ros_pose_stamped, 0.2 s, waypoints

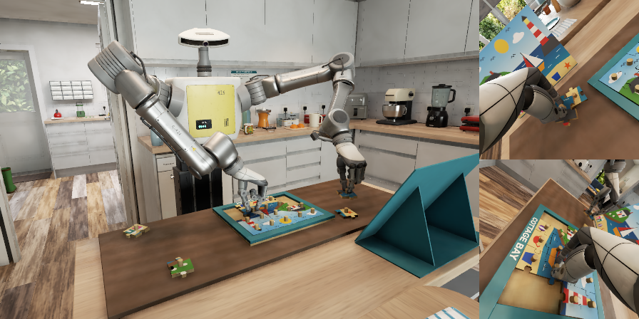R 524 -43 45, 1 -1 -100, 18 98 -1, 3, tips 16 37 135, 17 66 136, 7 47 73, -10 45 65. L 638 254 87, -1 0 -100, -98 20 1, 0, tips 17 -40 134, 17 -63 136, 7 -48 73, -11 -45 64. Base. Camera 1256 -472 412, -86 45 -24, 47 88 -3
right_pose: {position: {x: 0.5240, y: -0.0429, z: 0.0450}, orientation: {x: 0.091, y: 0.996, z: -0.004, w: 0.004}}
right_gripper: {position: 0.0031}
right_thumb: {thumb_x: 0.0162, thumb_y: 0.0371, thumb_z: 0.1351}
right_index: {index_x: 0.0169, index_y: 0.0656, index_z: 0.1358}
right_middle: {middle_x: 0.0067, middle_y: 0.0473, middle_z: 0.0730}
right_ring: {ring_x: -0.0104, ring_y: 0.0446, ring_z: 0.0651}
left_pose: {position: {x: 0.6376, y: 0.2540, z: 0.0873}, orientation: {x: 0.631, y: -0.776, z: -0.003, w: 0.003}}
left_gripper: {position: 0.0000}
left_thumb: {thumb_x: 0.0167, thumb_y: -0.0397, thumb_z: 0.1345}
left_index: {index_x: 0.0169, index_y: -0.0635, index_z: 0.1360}
left_middle: {middle_x: 0.0072, middle_y: -0.0479, middle_z: 0.0732}
left_ring: {ring_x: -0.0105, ring_y: -0.0448, ring_z: 0.0644}
base: {forward: 0.0000, left: 0.0000, turn_left: 0.000}

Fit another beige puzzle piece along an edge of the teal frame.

right_pose: {position: {x: 0.5240, y: -0.0429, z: 0.0492}, orientation: {x: 0.091, y: 0.996, z: -0.004, w: 0.005}}
right_gripper: {position: 0.0119}
right_thumb: {thumb_x: 0.0153, thumb_y: 0.0307, thumb_z: 0.1341}
right_index: {index_x: 0.0159, index_y: 0.0706, index_z: 0.1357}
right_middle: {middle_x: 0.0067, middle_y: 0.0473, middle_z: 0.0750}
right_ring: {ring_x: -0.0104, ring_y: 0.0436, ring_z: 0.0691}
left_pose: {position: {x: 0.6217, y: 0.2053, z: 0.0922}, orientation: {x: 0.475, y: -0.880, z: -0.001, w: 0.006}}
left_thumb: {thumb_x: 0.0175, thumb_y: -0.0468, thumb_z: 0.1329}
left_index: {index_x: 0.0178, index_y: -0.0568, index_z: 0.1341}
left_middle: {middle_x: 0.0072, middle_y: -0.0478, middle_z: 0.0730}
left_ring: {ring_x: -0.0105, ring_y: -0.0449, ring_z: 0.0643}
base: {forward: -0.0001, left: 0.0000, turn_left: 0.000}
